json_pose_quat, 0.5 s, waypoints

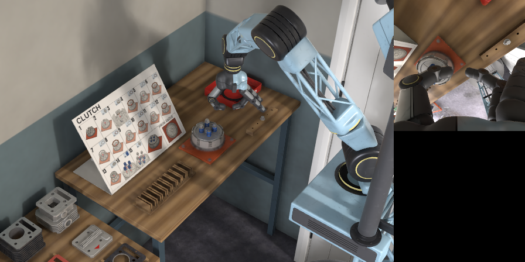R 630 -68 128, 2 2 -100, -69 -72 -3, 25, tips 0 -25 157, 30 124 158, 0 22 160, -30 124 157. Base. Camera -359 1367 1486, 48 -60 -65, -78 -63 1
{"arm": {"position": [0.630, -0.068, 0.128], "rotation": [0.015, -0.927, 0.375, -0.006], "gripper": 0.025, "thumb": [0.000, -0.025, 0.157], "index": [0.030, 0.124, 0.158], "middle": [0.000, 0.022, 0.160], "ring": [-0.030, 0.124, 0.157]}, "base": [0.000, 0.000, 0.000]}

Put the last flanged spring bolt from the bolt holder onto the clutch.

{"arm": {"position": [0.581, -0.172, 0.093], "rotation": [0.007, -0.923, 0.384, -0.001], "thumb": [0.000, -0.025, 0.158], "index": [0.030, 0.125, 0.157], "middle": [0.000, 0.023, 0.160], "ring": [-0.030, 0.125, 0.157]}}
